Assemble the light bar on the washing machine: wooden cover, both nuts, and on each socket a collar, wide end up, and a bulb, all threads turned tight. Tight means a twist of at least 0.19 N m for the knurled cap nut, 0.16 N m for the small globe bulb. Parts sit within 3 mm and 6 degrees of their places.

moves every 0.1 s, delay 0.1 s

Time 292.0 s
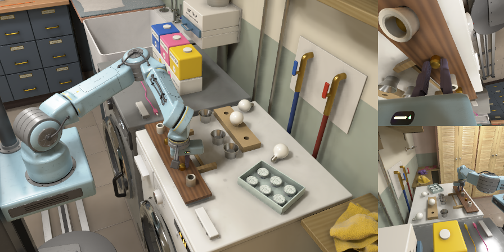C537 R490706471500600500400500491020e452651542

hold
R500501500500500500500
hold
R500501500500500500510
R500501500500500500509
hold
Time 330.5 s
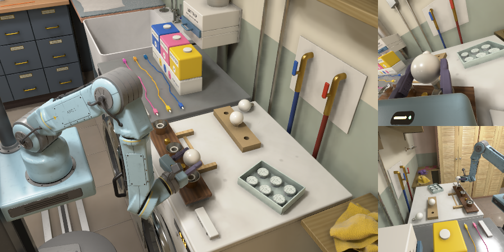C537 R506681450578481560563518424052e454613439

hold
hold
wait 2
R500502500500500499500
R500505500
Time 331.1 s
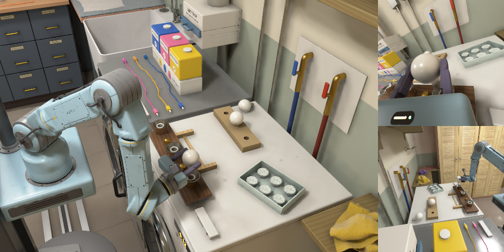C537 R505681450577481560563518425052e454613438

R500510500500500499500
R500514501500500499500
R501514501500500499500
R501512500
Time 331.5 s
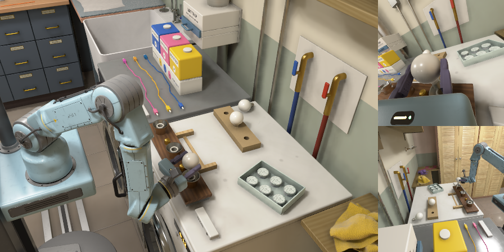C537 R505685450577479560563516424052e455617435

R500511500
R499510500
R500508500
R500505500
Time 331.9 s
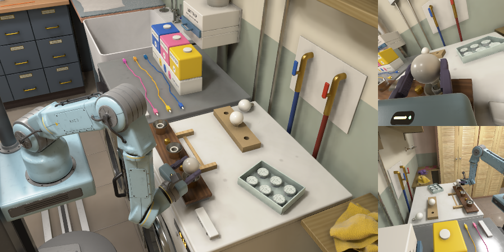C537 R506690450577479560564516424052e457621432

hold
hold
R500503500498500500510
hold
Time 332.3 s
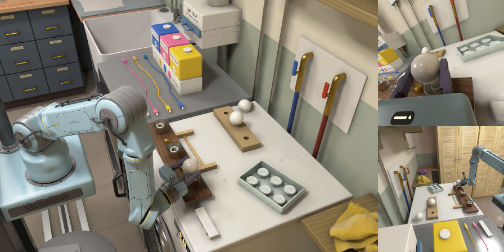C537 R505690450577478560564517425052e457622432

hold
R500500500
R501499499498500500500
R501497496495501500500
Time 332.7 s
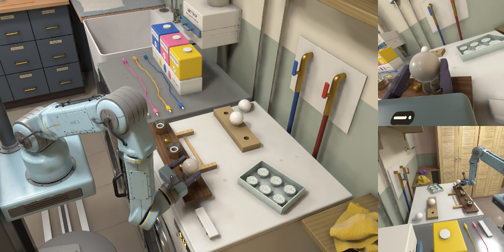C537 R506691450577479560564516425062e457622432

R501496496486501502500
R500496498474501504500
R500495501465500505500
R500494502461498505500
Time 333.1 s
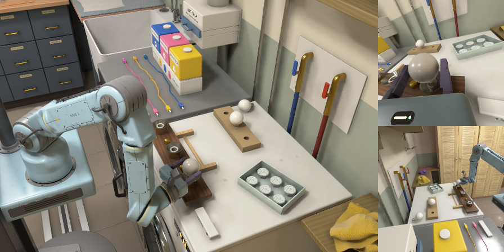C537 R506690448578494562562501422062e457616440

R501495503460495506500e491469557
R502496504459492507500
R503497506460489507500
R502498506462486508500
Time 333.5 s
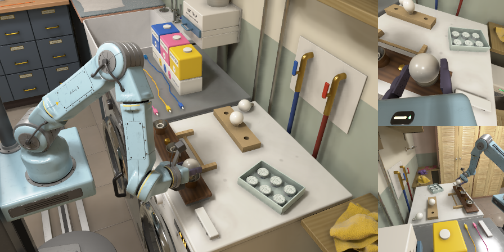C537 R506688450572537558569462438062e453602463

R502500507464483510500
R502501508464480511500
R502503509466478512500
R501505509469476513500e499504539
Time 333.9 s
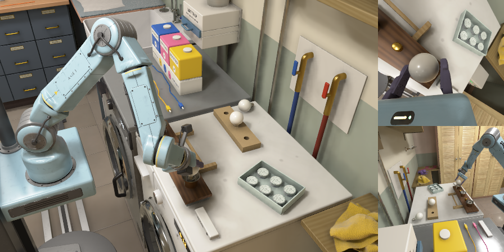C537 R507687453553573543584449483062e447596481

R500507509471474515500
R498508509473473517500
R496509508476471518500
R495509508479468518500
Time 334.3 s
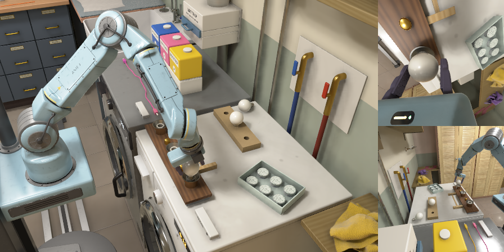C537 R507689456524595519589471535062e447599497

R493507508484461514500
R490504508492452507500e494495500
R487501507497446502500e488484489
R485500506500442501500e485479481
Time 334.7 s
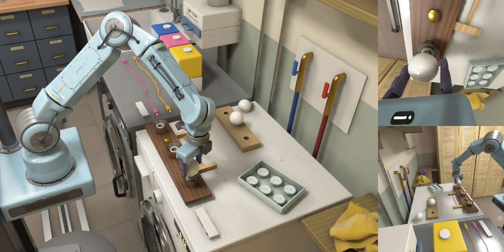C537 R504692460501600501556499583062e447601502

R485500503500442501500
R485501498500442500500
R485500496501442500500
R486499493501442500500
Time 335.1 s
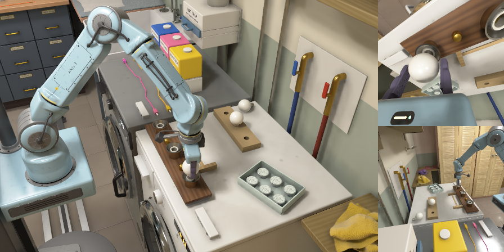C537 R497692461500600500473500596062e441592493

R489499490501442500500e490490474
R491500488500442500500e493493475
R494500486500442500500e494494474
R497500485501443500500e496496473
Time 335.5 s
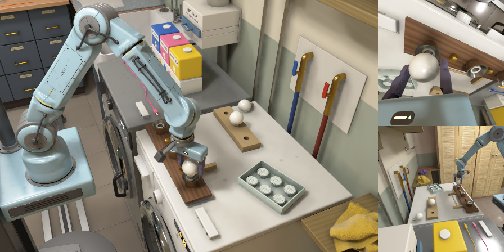C537 R492692457500600500409500541062e436587481

R500500485501444500500e498499474
R504500486501445500500
R505500488500452500500
R504500492500466500500
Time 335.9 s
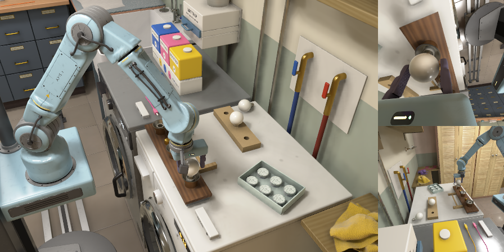C537 R492692450500600500409500459062e435587469

R503500497500482500488
R503500501e500501492
R503500502
R501500501501501500493
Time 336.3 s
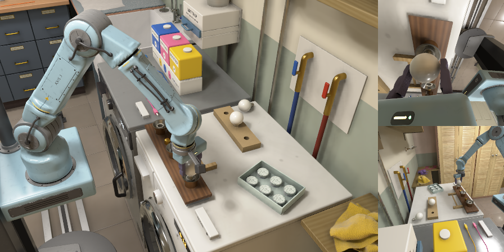C537 R494692449500600500428500431053e435587464

hold
R501500501500500500500
R501500500500500500505
hold
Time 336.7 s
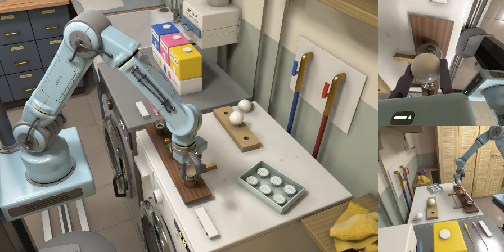C537 R494692449500600500427500431052e436587464

hold
R499500502500509500500
R498500503500519500500
R496501506500534500500
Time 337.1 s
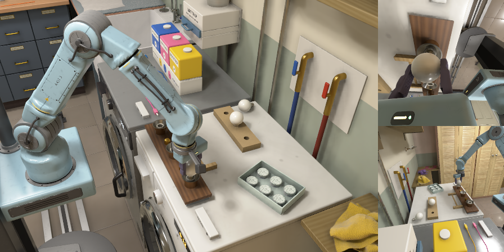C537 R494692449500600500424500435052e436587464

R496501510499548500500
R497501512499555500500
R500501512499556500500
R502501512499556500500
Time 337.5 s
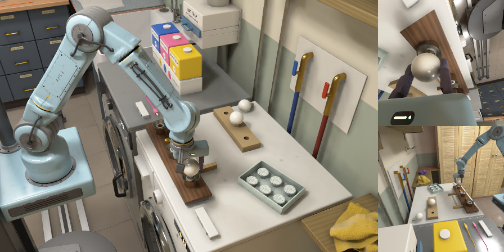C537 R493692453500600500400500493052e436587471

R505501511500556500500e506505527
R507501510500557500500
R510501509499557500500
R511501506499556500500
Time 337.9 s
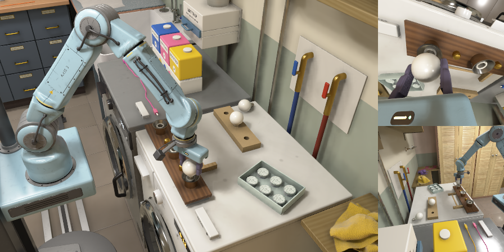C537 R494692458500600501428499569052e438589482

R512501504499555500500
R513501501499556499500
R513501499498556499500e514518527
R512501496498556500500
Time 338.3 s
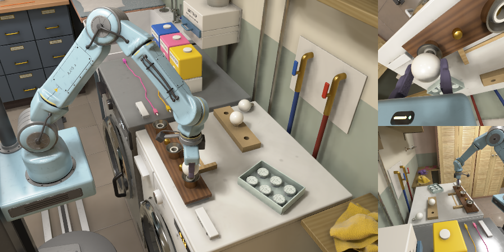C537 R499692460500600501504499600052e442594492

R511501494498556501500
R510501492498556501500
R508501490498556501500
R505501488499556501500e515525519
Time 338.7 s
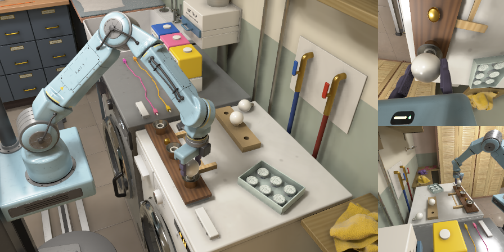C537 R504692458500600501577499564052e448602501

R502501488499555501500e515526518
R500501488499555501500e514525516
R497501488499555501500e513525514
R495500488499556500500e512526513
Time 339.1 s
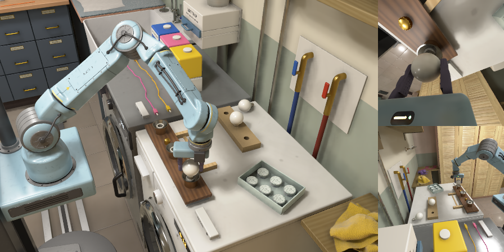C537 R506693453500600501599500486052e455612508

R492500490499556500500e511526513
R490501491500556500500e510526513
R489500493499556500500
R488500496499556500500
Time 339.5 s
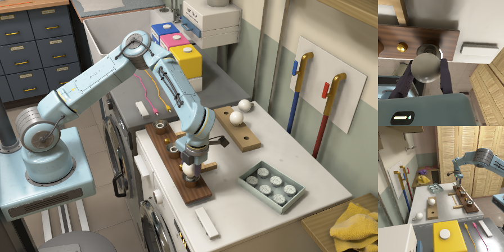C537 R503693448500600501556501417052e459623514

R487500498499557500500
R487500501498556500500
R487500503498556500500
R489500506498555500500e504535517
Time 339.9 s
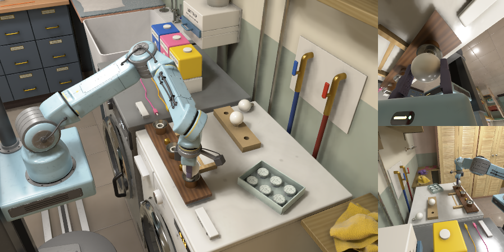C537 R498693447500600501475501403052e462634520

R491500508498555501500e504537515
R492501509499555501500e503536513
R494501511499556501500
R496501512499556501500
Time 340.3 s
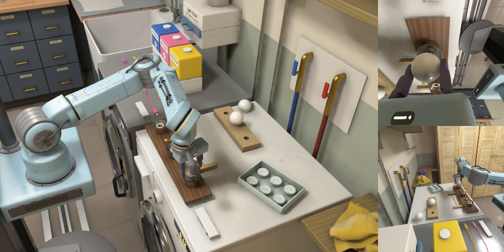C537 R494693451501600501412502453052e464649526

R499501511499552501500
R501501509500540501500e503534502
R501501506500527501500e503526499
R501501502500513501500e502512498
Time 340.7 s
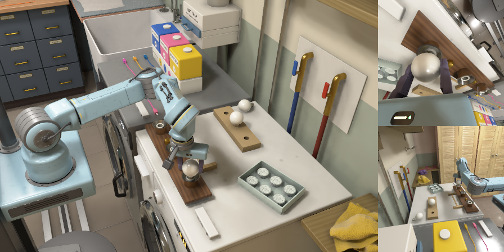C537 R493693455501600500403501525052e464663529

hold
hold
R500501500500500501510
R500501500500500501509
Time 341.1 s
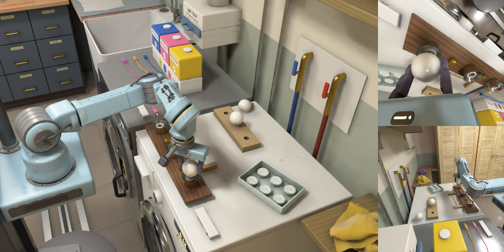C537 R493693456501600500407501536052e465667528

hold
hold
R500500499500499500500
R498499499500494500500
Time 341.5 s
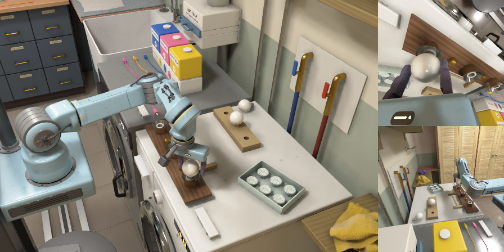C537 R493693456500600500407500536061e465667528

R497499498500487500500
R496499494500471500500
R498499489501456500500
R501499486501447500500
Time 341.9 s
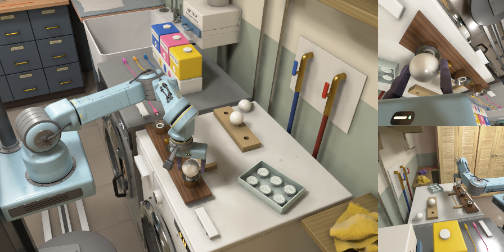C537 R492693454500600500400500505061e464663529

R504500486500444500500
R506500488500444500500
R509499489500444500500e499470488
R511500490501444500500e499471486
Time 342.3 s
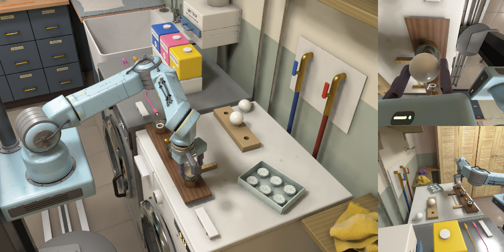C537 R494693449500600500428500430061e464648525

R512500493501445500500
R514499496500444500500
R514499499500445500500
R514500503500445500500
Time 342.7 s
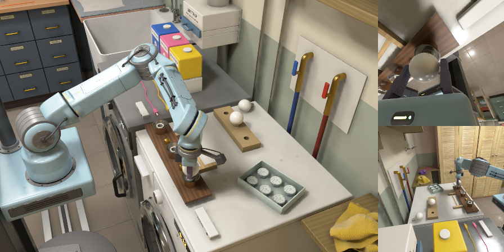C537 R499693446500600500504500400061e463635519

R513500505501445500500e493476489
R512500508501444501500
R510500509500445501500
R507499512500445500500
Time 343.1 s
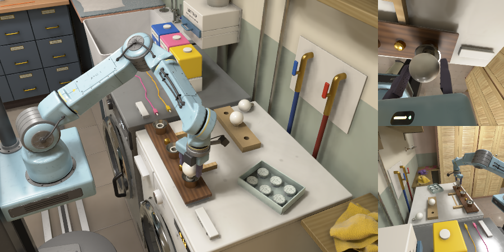C537 R505693449500600500577501436061e460624513

R505500514501445500500e488476491
R503500514501444500500e488477491
R500500513500445500500
R496499513500445500500
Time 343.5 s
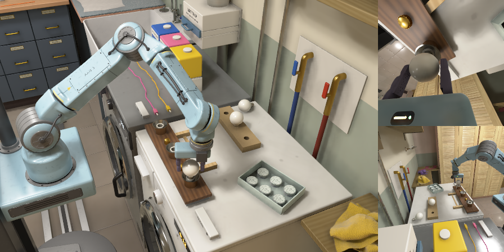C537 R507693454500600500599500514061e455613509

R493499513500445500500
R491500512501444501500
R489500509501445501500e486479484
R488500506500445500500e485481484
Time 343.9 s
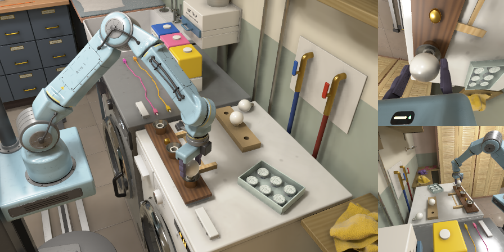C537 R503693460500600501556500583061e448602502

R486500504500444500500e485480480
R485499501501444500500e486481477
R486500497501445500500
R487500495500445500500
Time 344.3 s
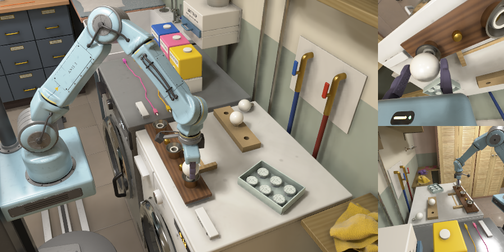C537 R497692461500600501476499597061e442593494

R488500493500445500500
R490500491500445500500
R492500488501447500500
R495500490501460500500
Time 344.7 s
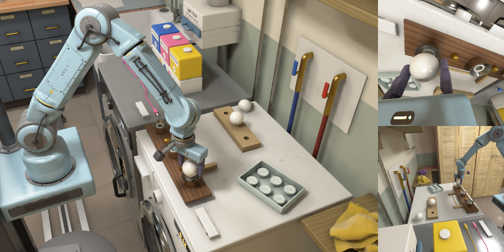C537 R493693457500600500413500549061e437588482

R498499493500474500488
R502500498500488500500
R503500499500496500500e502502502
R502500499
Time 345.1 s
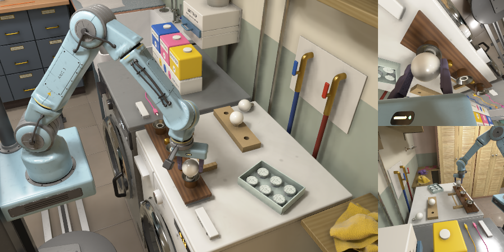C537 R492692455500600500401500517053e436587476

hold
hold
R500500500500501500495
hold
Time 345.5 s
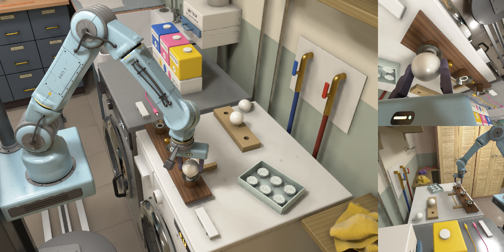C537 R493692455500600500401500516052e437587476

hold
R501501501500508500500
R502501504500519500500
R504501507500535500500
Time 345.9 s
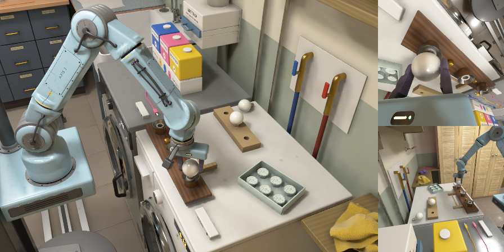C537 R493692455500600500403500525052e437587477

R506501509499548500500
R508501509499554500500
R511501507499556500500e510512528
R512501505499556500500e512514528
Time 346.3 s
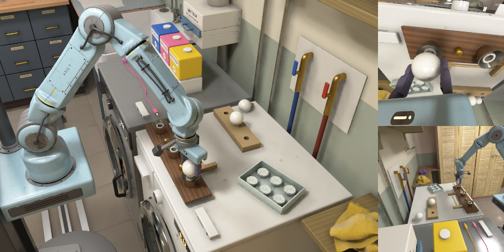C537 R495692459500600500442499581052e439589485

R513501502499557499500e513515527
R513501500499557499500e513517526
R513501497498556500500
R512501495498556500500
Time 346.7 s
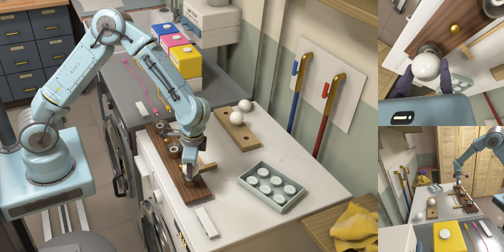C537 R501693460500600502521498598052e444596496

R511501492498557500500
R509501490498556500500e516525521
R507501489498555500500e516527520
R504501488498556501500e516527518
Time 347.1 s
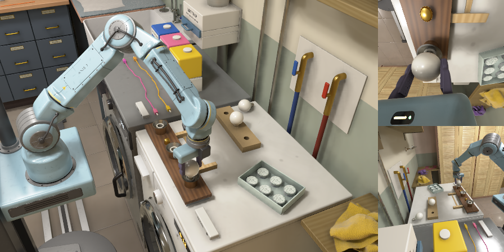C537 R505693457501600501587499550052e450605504

R502501487499556501500e515527515
R499501487499556501500e514527513
R496501488499555501500e513527512
R494501489499556500500e512527512
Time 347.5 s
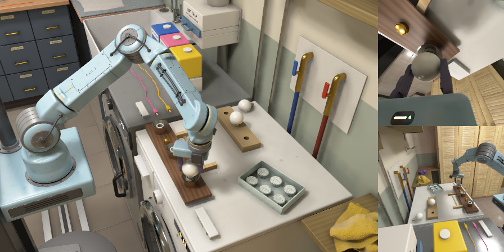C537 R505693452500600501595500469052e456616511

R492501490499556500500e511527512
R490501492499555500500e510527512
R489501494499555500500e509528512
R488501497499555500500e507529513
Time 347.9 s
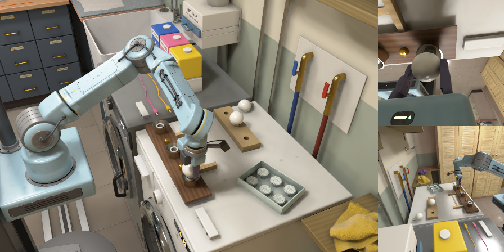C537 R502693448500600501541501409052e461627516

R487501499499556500500e506531515
R488500502498556500500
R488500505498556500500
R489501507498555500500
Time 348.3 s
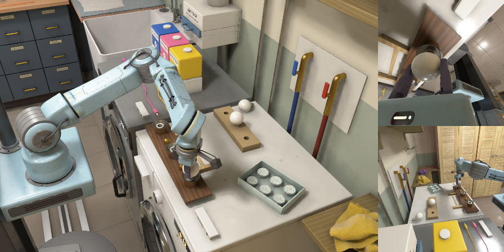C537 R497693448500600501459501409052e463639521

R491501509498555501500
R493501510499555501500
R495501511499555501500e502537509
R498501512499555501500
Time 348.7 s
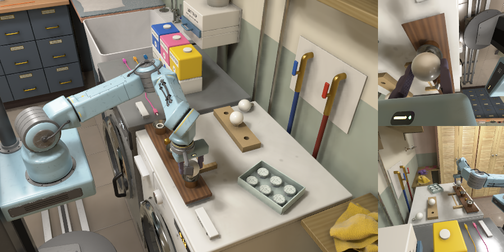C537 R493693452501600501405501468052e464652526

R500501511499552501500
R501501509500541501500
R501501505500526501500
R501501502500512501500
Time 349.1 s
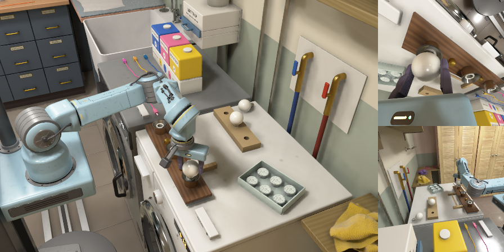C537 R493693456501600500406501534052e464666529

R500501501500504501500
hold
hold
R500501500500499501510
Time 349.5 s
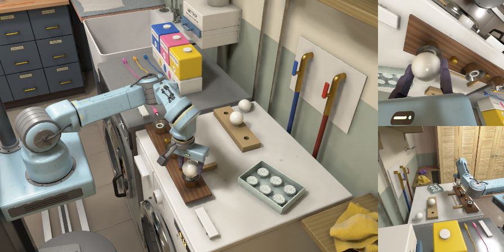C537 R494693457501600500409501541052e465668529

R500501500500499501509
R500500499
hold
R500500499500499500500
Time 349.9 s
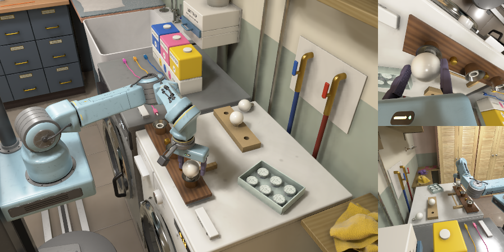C537 R493694456500600500409500541061e465667529

R498500499500494500500
R496500498500485500500
R496500493500468500500
R497500488501452500500
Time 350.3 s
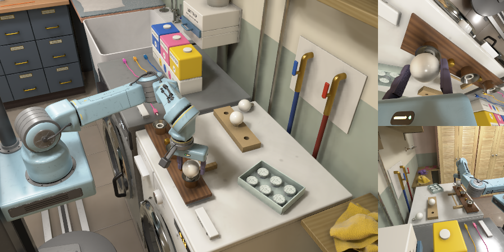C537 R492694456500600500403500525061e464666529

R500499485501444500500
R504499485500442500500
R507500487500441500500
R510500489500440500500e499468487
